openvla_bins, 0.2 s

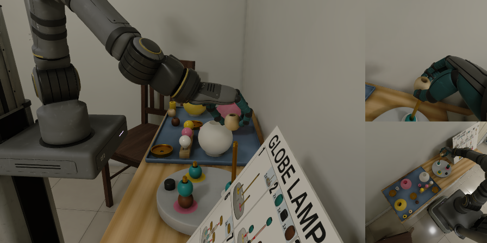R 101 -4 546, 39 63 67, 90 -10 -43, 26, tips 13 19 104, 17 58 105, 3 58 105. Base. Camera 410, -3 -93 -38

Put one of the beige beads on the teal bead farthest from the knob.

130 138 127 128 132 130 35 128 128 128 128 128 128 128 128 128 128 128 128
